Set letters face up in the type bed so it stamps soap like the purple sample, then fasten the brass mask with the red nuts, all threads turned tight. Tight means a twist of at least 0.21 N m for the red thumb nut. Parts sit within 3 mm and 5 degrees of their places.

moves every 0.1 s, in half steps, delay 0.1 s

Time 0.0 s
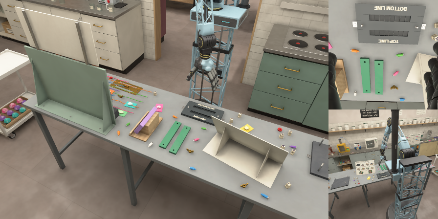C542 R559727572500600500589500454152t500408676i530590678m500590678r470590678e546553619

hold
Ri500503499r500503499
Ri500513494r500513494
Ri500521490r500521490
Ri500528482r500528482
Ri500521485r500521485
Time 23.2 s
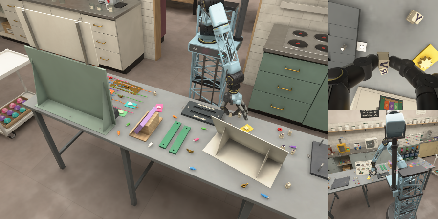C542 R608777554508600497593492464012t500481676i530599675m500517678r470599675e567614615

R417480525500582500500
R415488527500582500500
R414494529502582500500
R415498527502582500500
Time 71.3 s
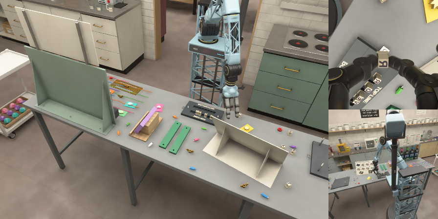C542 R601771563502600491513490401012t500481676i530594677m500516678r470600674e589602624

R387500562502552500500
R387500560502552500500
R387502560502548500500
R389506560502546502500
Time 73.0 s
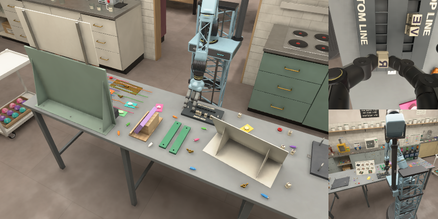C542 R553779589496600493452491413012t500481676i530594677m500516678r470600674e568600629

hold
hold
R500512500500498500500
R500524500500496500500
R500526500
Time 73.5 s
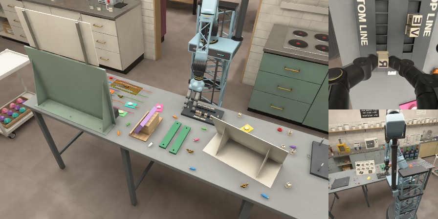C542 R554779589496600493453491412012t500481676i530594677m500516678r470600674e568600628

R500520500
R500514500
R498510500
R498508500
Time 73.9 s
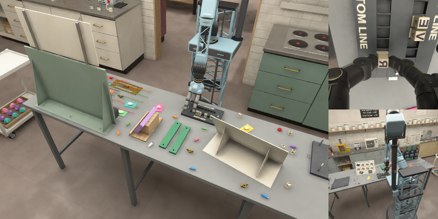C542 R554784589496600493454492412012t500481676i530594677m500516678r470600674e567604624

R500508500
R500508500
R500510500
R500510500
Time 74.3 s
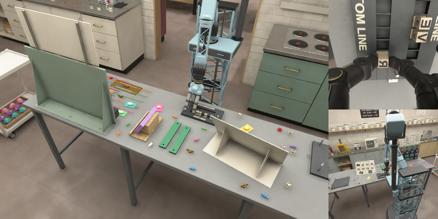C542 R554786588496600493454491412012t500481676i530594677m500516678r470600674e566605623

R500508500
R500506500
hold
hold
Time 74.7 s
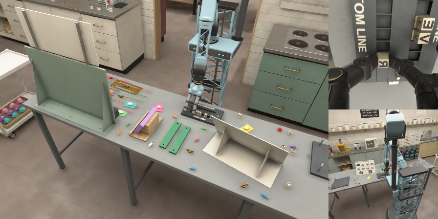C542 R554788589496600493454492412012t500481675i530594677m500516678r470600674e566606621

Rt500504499m500494498
Rt500499500m500499500
Rm500501500
hold
Rt500498500m500500499
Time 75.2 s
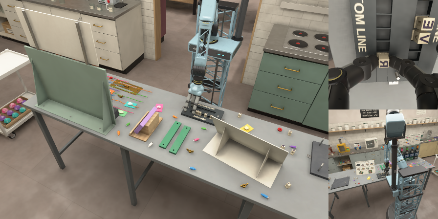C542 R554788588496600493454492412014t500481675i530594677m500518678r470600674e566607621

Rm500500499
Rt500493500i500502499m500504499r500502499
Rt500491501i500516492m500506500r500513492
Rt500490501i500523487r500518488
